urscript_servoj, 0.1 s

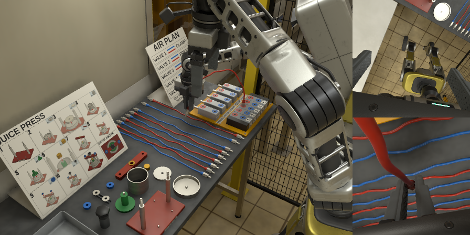R joints 96 39 -112 64 -77 76 -53, 557 -301 116, -1 1 -100, -97 25 1, 13. L joints 162 23 -127 68 149 -115 36, 361 181 564, 0 0 -100, 0 -100 0, 110. Torso joints 470. Base. Camera 183 828 952, 28 -75 -60, -93 -36 0
servoj([1.6720, 0.6730, -1.9515, 1.1153, -1.3441, 1.3323, -0.9225]) # right
rq_move(226) # right
servoj([2.8233, 0.3985, -2.2238, 1.1908, 2.5932, -2.0035, 0.6327]) # left
rq_move(0) # left
set_torso([0.470])
set_base([0.000, 0.000, 0.0000])

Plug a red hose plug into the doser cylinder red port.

servoj([1.7216, 0.5974, -2.0499, 0.9969, -1.4310, 1.4596, -0.9583]) # right
rq_move(255) # right
servoj([2.8229, 0.3937, -2.2227, 1.1795, 2.5944, -2.0108, 0.6304]) # left
set_torso([0.467])
set_base([0.000, 0.000, -0.0001])
